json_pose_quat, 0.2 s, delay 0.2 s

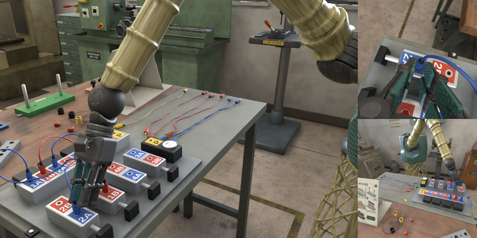R 847 -416 83, 46 21 -86, 33 -94 -5, 18. Camera 1036 171 548, -57 -71 -42, -77 63 -1
{"arm": {"position": [0.847, -0.416, 0.083], "rotation": [0.067, -0.952, -0.157, -0.253], "gripper": 0.018}}

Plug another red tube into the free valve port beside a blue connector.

{"arm": {"position": [0.845, -0.418, 0.091], "gripper": 0.029}}
